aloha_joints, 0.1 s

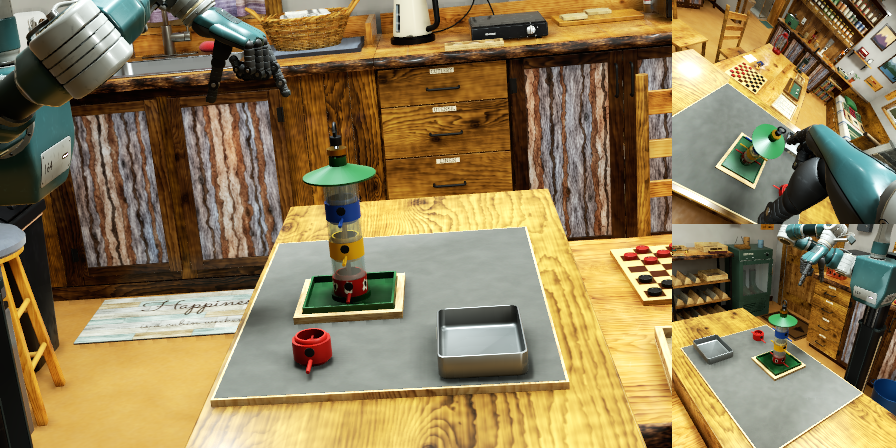R joints 116 36 -81 119 -97 97 -98, 453 -22 368, 0 0 -100, 100 0 0, 71, tips 15 -12 123, 15 105 124, 6 43 75, -10 40 68, -21 39 60. Torso joints 730. Base. Camera 790 -1610 644, -13 95 -30, 99 11 -10
[2.019, 0.621, -1.406, 2.081, -1.688, 1.691, -1.702, 0.74, 0.015, -0.012, 0.123, 0.015, 0.105, 0.124, 0.006, 0.043, 0.075, -0.010, 0.040, 0.068, -0.021, 0.039, 0.060, 0.730, 0.000, 0.000, 0.000]

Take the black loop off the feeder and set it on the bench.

[2.006, 0.606, -1.424, 2.034, -1.716, 1.686, -1.710, 0.59, 0.015, -0.001, 0.124, 0.015, 0.094, 0.125, 0.006, 0.043, 0.075, -0.010, 0.040, 0.067, -0.021, 0.039, 0.060, 0.730, 0.000, 0.000, 0.000]
